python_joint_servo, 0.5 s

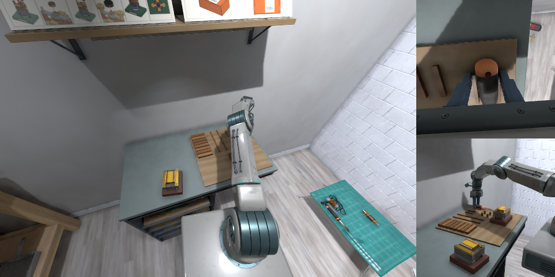R joints 8 75 -34 43 35 69 -41, 723 -235 30, -1 1 -100, 15 -99 -1, 44. Torso joints 588. Base. Camera 2 137 749, 67 -11 -73, -17 -99 0
arm.servo_j([0.145, 1.316, -0.586, 0.754, 0.617, 1.208, -0.714])
arm.gripper.move(0.044)
torso.move(0.588)
base.move(0.000, 0.000, 0.000)

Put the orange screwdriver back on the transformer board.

arm.servo_j([0.146, 1.293, -0.585, 0.762, 0.613, 1.221, -0.715])
